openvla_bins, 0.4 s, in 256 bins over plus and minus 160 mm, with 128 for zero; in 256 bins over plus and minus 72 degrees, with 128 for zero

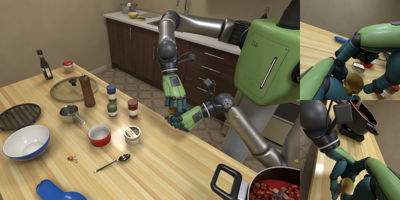R 96 34 678, -7 78 62, 32 60 -73, 40, tips 15 19 124, 23 74 125, 6 74 125, -10 40 66, -21 39 59. L 73 72 701, -75 10 66, 52 -52 67, 20, tips 15 -13 124, 17 -50 125, 6 -45 63, -10 -43 56, -22 -42 51. Camera 581, 2 -79 -61

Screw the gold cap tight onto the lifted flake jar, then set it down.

128 128 128 128 128 128 95 128 126 128 128 124 128 128 127 128 128 128 128 128 128 128 128 128 128 128 128 128 13 128 128 128 128 128 128 128 128 128 128 128 128 128 128 128
